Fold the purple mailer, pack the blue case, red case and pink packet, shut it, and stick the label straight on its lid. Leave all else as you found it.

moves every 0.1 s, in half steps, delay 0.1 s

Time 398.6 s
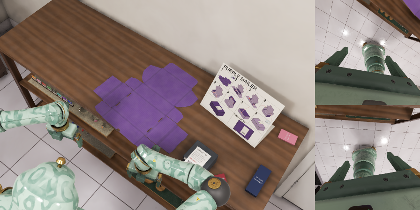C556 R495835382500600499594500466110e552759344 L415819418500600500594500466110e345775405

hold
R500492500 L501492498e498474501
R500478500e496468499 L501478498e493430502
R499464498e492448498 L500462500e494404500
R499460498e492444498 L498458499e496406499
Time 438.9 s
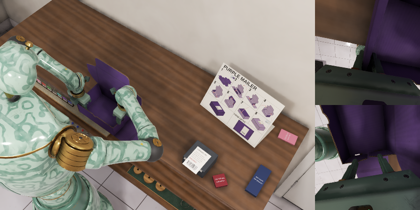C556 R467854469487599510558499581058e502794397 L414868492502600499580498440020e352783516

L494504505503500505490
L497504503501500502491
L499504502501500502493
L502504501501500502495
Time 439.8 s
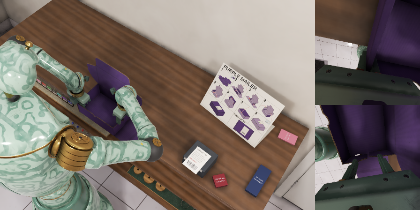C556 R467854469487599510558499581058e502794397 L413869493500600500580500440009e352783516

L500524500
L500526500
hold
hold
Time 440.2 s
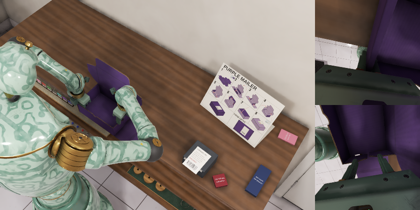C556 R467854469487599511558499581058e502794397 L413871493500600501580500440010e353784515

hold
R506490500 L500506500498500501490
R514470496499506502460 L500500500
R534460471498534514460 L500498500
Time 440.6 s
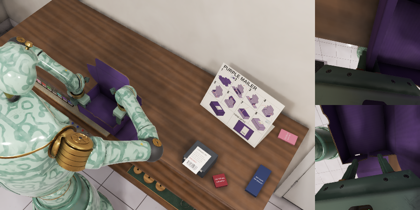C556 R468852469487599510558499581059e504793397 L413871493500600500580500440009e352784515

R550468440496564528460
R556496421493578536480 L499502498
R550524417493582538500 L499506498
R544544419493582538500 L499504498500500500500
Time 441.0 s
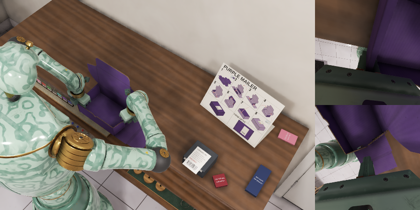C556 R477849456473595516586516548000e510789375 L413871493500600500580500440009e352784515

R541554421495582536500
R539558420495582536500 L498504499
R539558420493582536500
R537556421493580536500
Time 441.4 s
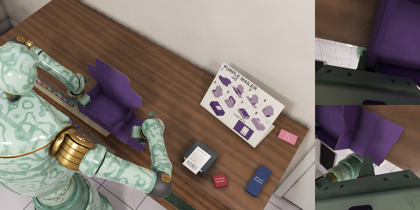C556 R486860440463587532590542491000e508786352 L413871493501600500580500440009e352784515

R534558429494576534500
R516562461498548520500
R496562499500518506500
R483542535
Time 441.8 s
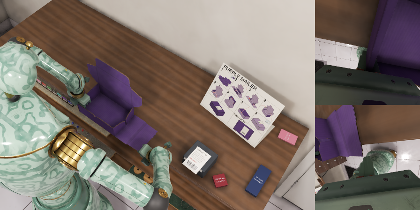C556 R491872429463581546568557454000e505788345 L413871493501600500580500440009e352784515

R480514550
R481476540500498506500
R482444526500496513500
R475422522499494516500 L501504496
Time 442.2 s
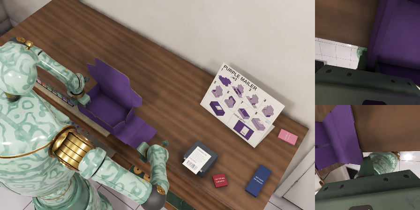C556 R488873436461580546567559454000e505790350 L413871493500600501580500441009e352784515

R467416525497494518500
R463412531493494515500
R458410533490494512500
R445418542
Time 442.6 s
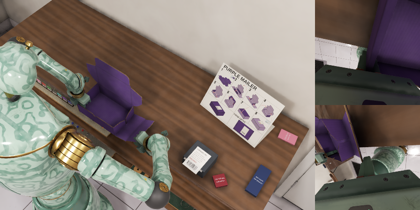C556 R482855441451577541562564454000e509785353 L413871493500600500581500441009e352784515

R437430550
R429448556
R424464558
R422480558499500498500
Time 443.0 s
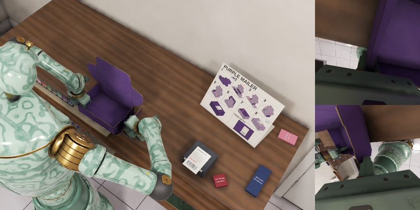C556 R468842451449577539561564454000e510788362 L413871493500600500581500441009e352784515

R429492554495500494500
R456498535
R484498512
hold
